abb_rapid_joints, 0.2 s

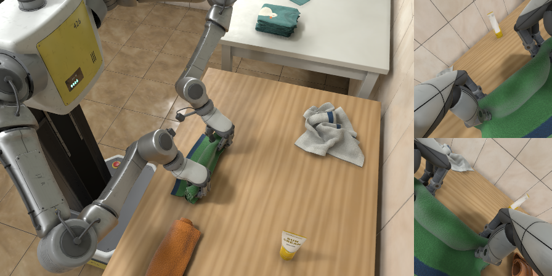R joints 46 46 -83 127 12 -85 95, 514 -108 32, 0 0 -100, 100 2 0, 8, tips 15 29 135, 26 52 135, 7 54 137, -11 52 131. L joints 78 44 -118 123 14 -65 119, 528 74 31, 0 0 -100, -98 18 0, 10, tips 15 -28 135, 26 -53 135, 8 -55 137, -12 -53 132. Torso joints 733. Base. Camera 742 -630 990, -22 59 -78, 95 32 -3
T_ROB_R: MoveAbsJ [45.9,45.9,-83.3,126.7,11.9,-84.6,95.0], vmax, fine, tool0;
T_ROB_R: g_MoveTo 8.3;
T_ROB_R: Set_thumb [14.9,28.8,134.6];
T_ROB_R: Set_index [25.5,52.2,135.1];
T_ROB_R: Set_middle [6.6,54.3,136.7];
T_ROB_R: Set_ring [-10.7,51.7,131.0];
T_ROB_L: MoveAbsJ [77.6,43.6,-117.6,123.4,14.3,-65.4,118.8], vmax, fine, tool0;
T_ROB_L: g_MoveTo 9.9;
T_ROB_L: Set_thumb [14.8,-27.9,135.0];
T_ROB_L: Set_index [25.7,-53.2,135.4];
T_ROB_L: Set_middle [7.8,-54.8,136.7];
T_ROB_L: Set_ring [-11.8,-52.8,131.6];
Set_torso [732.6];
Set_base [0.0,0.0,0.0];

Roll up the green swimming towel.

T_ROB_R: MoveAbsJ [45.8,46.1,-83.3,126.9,11.6,-84.5,95.0], vmax, fine, tool0;
T_ROB_R: g_MoveTo 0.0;
T_ROB_R: Set_thumb [21.9,78.8,111.6];
T_ROB_R: Set_index [17.5,28.4,122.3];
T_ROB_R: Set_middle [5.1,38.1,127.7];
T_ROB_R: Set_ring [-10.6,46.1,128.2];
T_ROB_L: MoveAbsJ [77.6,43.8,-117.6,123.7,14.3,-65.5,118.8], vmax, fine, tool0;
T_ROB_L: g_MoveTo 0.1;
T_ROB_L: Set_thumb [21.7,-78.7,111.9];
T_ROB_L: Set_index [17.8,-28.4,121.9];
T_ROB_L: Set_middle [4.9,-38.4,127.4];
T_ROB_L: Set_ring [-11.3,-46.1,128.2];
